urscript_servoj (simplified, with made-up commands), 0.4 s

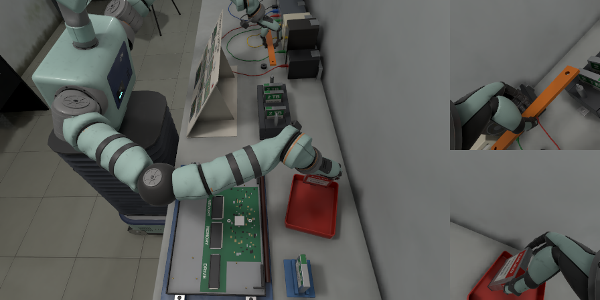R joints 80 57 -55 63 90 -70 63, 717 -305 117, 3 26 -97, 96 -26 -4, 45, tips 12 -1 105, 12 77 106, 5 38 53. L joints 119 70 -109 100 92 -57 79, 612 234 156, 0 0 -100, -100 -2 0, 17, tips 13 -23 104, 19 -54 105, 5 -53 106. Torso joints 192. Base. Camera 532 -664 743, -10 58 -81, 99 4 -9
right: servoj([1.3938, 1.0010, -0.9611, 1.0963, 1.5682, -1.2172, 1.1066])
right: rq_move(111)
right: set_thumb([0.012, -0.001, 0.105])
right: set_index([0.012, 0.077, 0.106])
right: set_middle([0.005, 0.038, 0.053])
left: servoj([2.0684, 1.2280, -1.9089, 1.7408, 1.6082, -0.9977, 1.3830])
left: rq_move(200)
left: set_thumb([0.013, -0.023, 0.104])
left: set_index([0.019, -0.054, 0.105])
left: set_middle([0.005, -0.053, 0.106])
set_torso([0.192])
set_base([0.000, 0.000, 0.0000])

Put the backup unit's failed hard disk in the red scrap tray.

right: servoj([1.3611, 0.9840, -0.9636, 1.0866, 1.5365, -1.1730, 1.0948])
right: rq_move(159)
right: set_thumb([0.013, 0.012, 0.106])
right: set_index([0.014, 0.063, 0.107])
left: rq_move(247)
left: set_thumb([0.014, -0.036, 0.101])
left: set_index([0.019, -0.049, 0.103])
left: set_middle([0.005, -0.047, 0.103])
set_base([0.000, 0.000, 0.0003])
